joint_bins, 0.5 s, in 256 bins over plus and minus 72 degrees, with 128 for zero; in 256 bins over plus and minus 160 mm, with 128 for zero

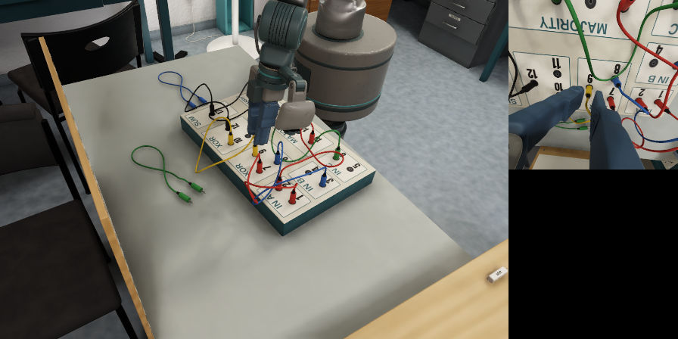R joints -46 39 90 -7 42 48, 493 450 858, 17 6 -98, -6 100 5, 17. Torso joints 95. Base. Camera 759 1055 1402, -28 -66 -70, -93 36 3

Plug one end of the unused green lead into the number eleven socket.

145 127 117 176 138 114 48 128 128 128 128
